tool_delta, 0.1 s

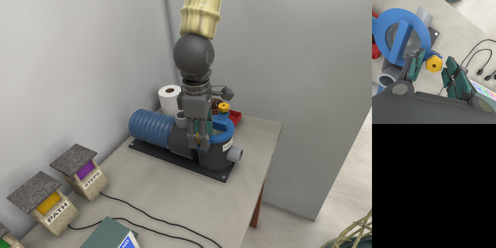R -3 404 454, 0 100 1, -27 1 -96, 51. Base. Camera 596, -7 62 78, 99 11 0

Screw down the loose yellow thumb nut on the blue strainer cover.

R501500500500500473500 B500500500
